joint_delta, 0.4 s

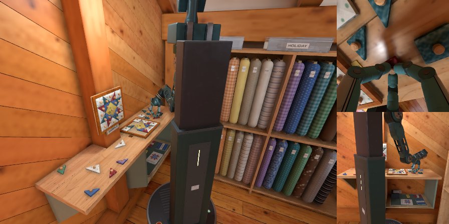R joints 1 20 86 47 -101 114, 473 87 25, -13 11 -99, -18 -98 -9, 8, tips 0 -13 151, 9 5 150, -11 6 152. Torso joints 682. Base. Camera -746 324 635, 87 -25 -42, -27 -96 1

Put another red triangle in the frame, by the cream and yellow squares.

R486497572508465565492t500508496i491495495m512493493 B500500500
